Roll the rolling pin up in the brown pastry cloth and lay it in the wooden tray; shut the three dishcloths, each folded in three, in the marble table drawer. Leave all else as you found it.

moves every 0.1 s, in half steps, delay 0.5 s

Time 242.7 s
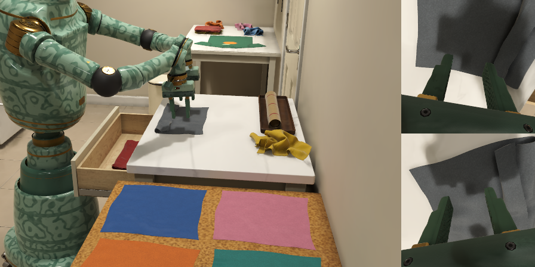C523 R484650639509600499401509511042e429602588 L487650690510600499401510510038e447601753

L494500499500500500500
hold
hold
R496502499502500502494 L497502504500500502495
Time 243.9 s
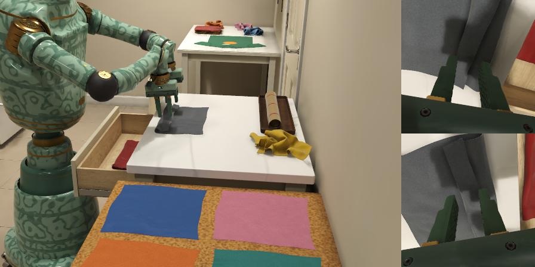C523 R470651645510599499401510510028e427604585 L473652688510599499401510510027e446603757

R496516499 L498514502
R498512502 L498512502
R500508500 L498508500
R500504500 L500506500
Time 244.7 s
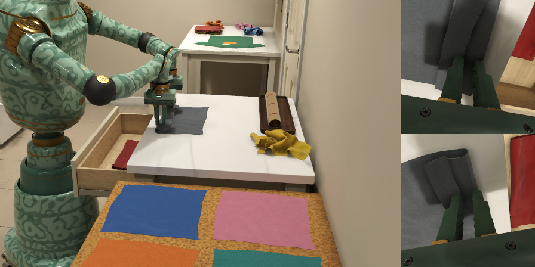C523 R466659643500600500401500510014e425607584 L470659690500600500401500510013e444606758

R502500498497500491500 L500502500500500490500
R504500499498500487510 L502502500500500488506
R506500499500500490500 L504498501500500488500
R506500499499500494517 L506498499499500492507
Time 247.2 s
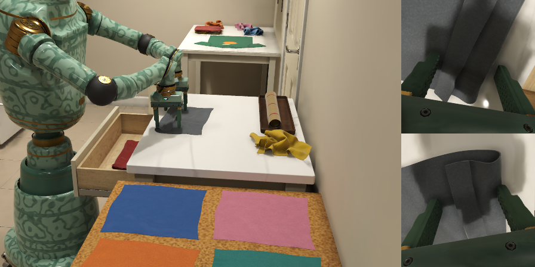C523 R474661642504600499401504510070e426608587 L477661690504600500401504510070e444607756

R496472497499500492500 L498472502499500494500
R494472497498500487491 L501472504500500490493
R497478493499500484500 L503476505499500484500
R497480491499500482492 L505480507498500479492
R496482489498500479500 L508482512498500479500
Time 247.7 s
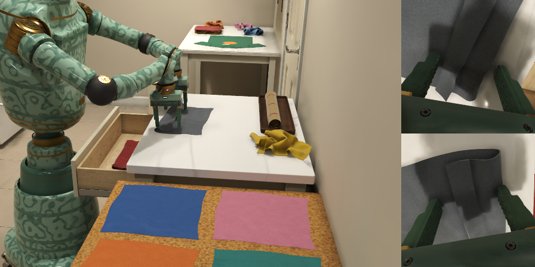C523 R474659642506600499401506510070e426608586 L477659690506600500401506510069e444606756

R497486485497500481494 L510486514499500482493
R497490485499500484500 L509490516499500484500
R497494485498500486497 L510492514498500486497
R498496489498500487500 L508494512498500487500
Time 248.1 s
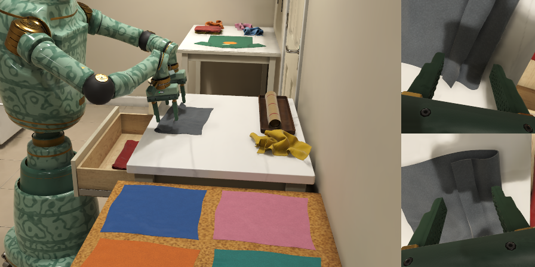C523 R473653641517599498402517510049e425606582 L478653690516599498402517510049e445604759

R499498494 L503498507499500492500
R498500498500500498500 L502500502
hold
hold
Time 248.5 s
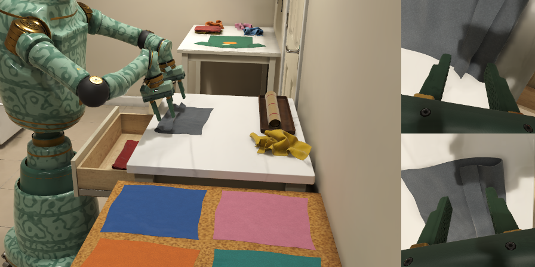C523 R472651638530595497405530510041e422606577 L480651693530595497405530510040e443604764

hold
L499502504
L501506508500500502500
L502508513501500504500
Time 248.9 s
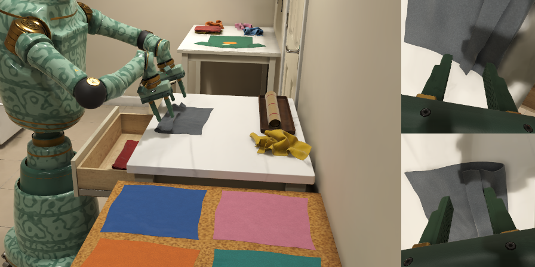C523 R472650637535594497407535510041e420607575 L481650695535594497407535510040e441605766

L504510513501500504500
L504512511499500504500
L505512509499502504500
L505514505501500504500
L506516503501500504500
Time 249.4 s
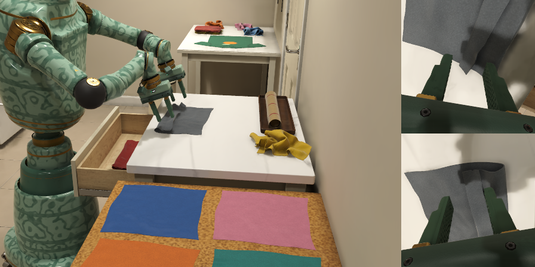C523 R472650637534594497407535510041e420607575 L481651696533594497406534510040e441605767

L508514501501500506500
L510510500501500508500
L511506498500500510500
L513502498500500510500
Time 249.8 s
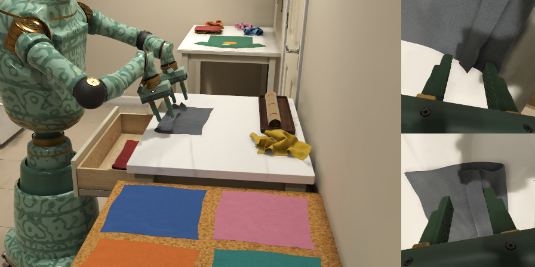C523 R472650637534594497407535510041e420607575 L483654698530595497405531510040e440605768

L513500496502500513500
L513500494502500513500
L513500494500500512500
L513498494500500512500
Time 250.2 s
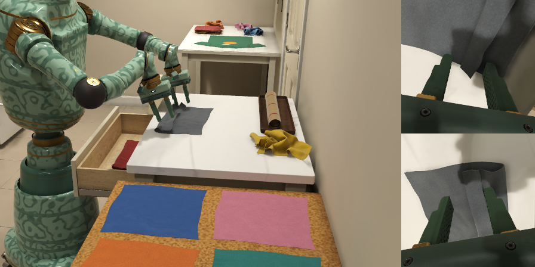C523 R472650637534594497407535510041e420607575 L485657698525597498404525510040e441606766

L511498494502500511500
L512498492502500511500
L510498490500500510500
L510498490501500508500
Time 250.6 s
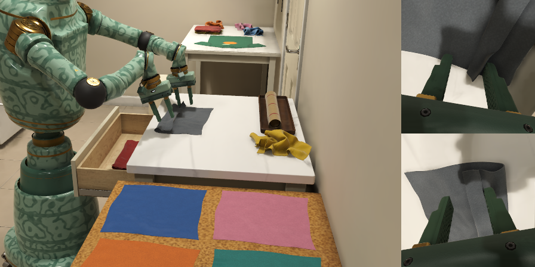C523 R472650637534594497407535510041e420607575 L488658697516599499402516511040e443605762

L510500490501500506500
L508502491501500506500
L505502493
L503500494499500504500
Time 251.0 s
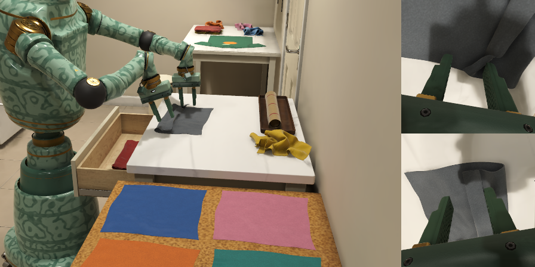C523 R472650637534594497407535510041e420607575 L491657696506600500401506511040e446603756

hold
hold
hold
hold
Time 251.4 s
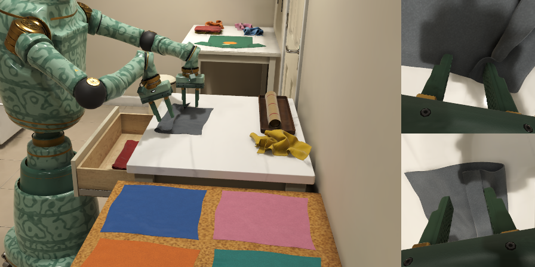C523 R472650637534594497407535510041e420607575 L493658693501600500401501511040e447602751

hold
L496500499501504496500
L492500497499512494500
L489498494499518494500
L487498492499522492500
L488500490497524491500
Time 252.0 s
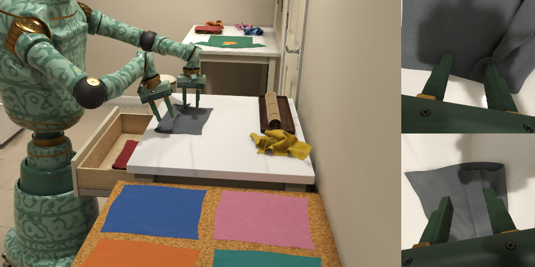C523 R472650637534594497407535510041e420607575 L493658693500600500401500511040e448602749

L490500488497524491500
L490498486497524493500
L492498486499524494500
L493500484499524494500
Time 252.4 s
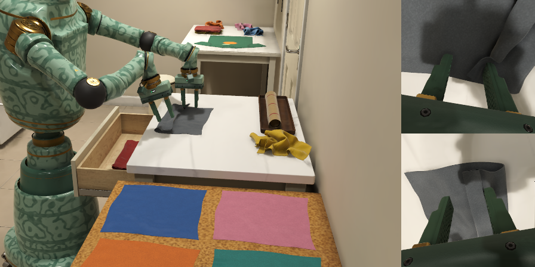C523 R472650637534594497407535510041e420607575 L492658692503600499402503519040e447603751

L493500483497524495500
L493498483496518497500
L493500483500512498500
L494500479500510500500
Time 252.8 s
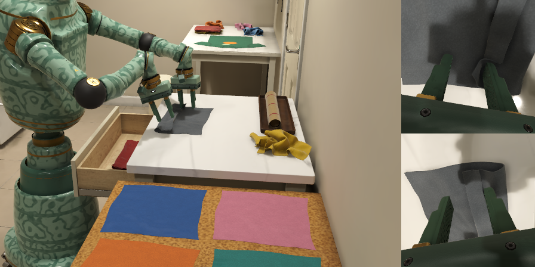C523 R472650637534594497407535510041e420607575 L489658689509600496407510536040e446605753

L496498479500510500500
L496498479500508500500
L496500479500508500500
L494500479500508500500
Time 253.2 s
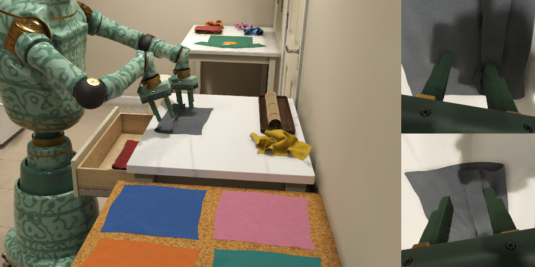C523 R472650637534594497407535510041e420607575 L488658686512599493415514551040e445607753

L494500479
L495500481500502500500
L496498479
L494498479
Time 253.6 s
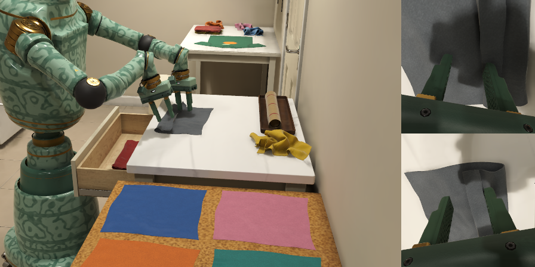C523 R472650637534594497407535510041e420607575 L487658681511599492419514557040e446607749

L493500481
L495500481
L497498483
L496498487
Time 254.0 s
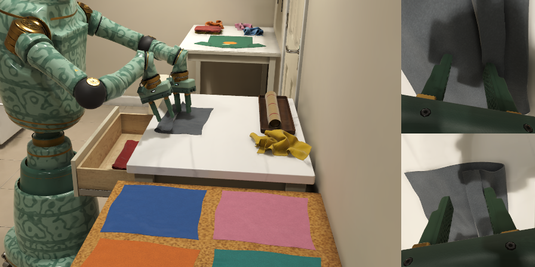C523 R472650637534594497407535510041e420607575 L486658677511599492422514561040e446607745

L497498491
L499498496
hold
hold
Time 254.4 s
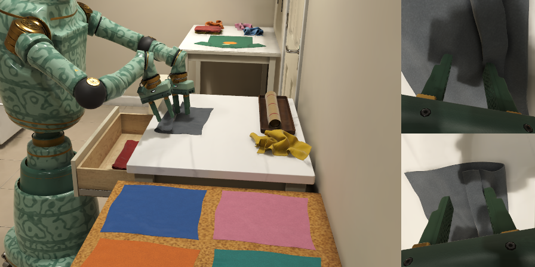C523 R472650637534594497407535510041e420607575 L485658672511599492422513561040e447607742

R496498501501500504497 L497488506500496500500
R493498503500500510494 L494476511502490502496
R491498505500500514500 L491472517501484504500
R489498506501500516500 L488476522501482504497
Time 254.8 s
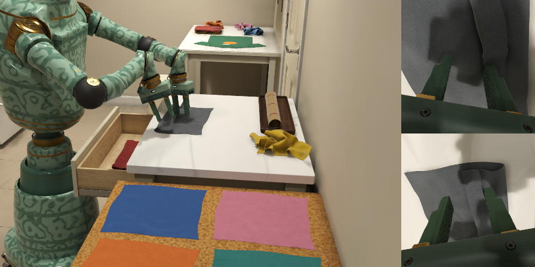C523 R472650637534594497407535510041e420607575 L484658670511599492422514561040e447607740

R487500504501502516500 L487486526501480504500
R487502504502504513496 L485496530501478504500
R489502504502504511500 L482500533502478502500
R489502504502504511497 L481500537502478502495
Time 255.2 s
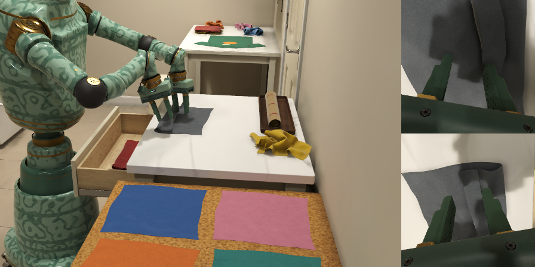C523 R472650637531595497405531510035e421606576 L484656671511599493419513558035e447605741

R489504504500504512500 L481500541501476504500
R489504504500502512500 L481500541501476504500
R489504504502502511500 L479500541502480502500
R489506502503504509500 L479500539502482502497e487502536
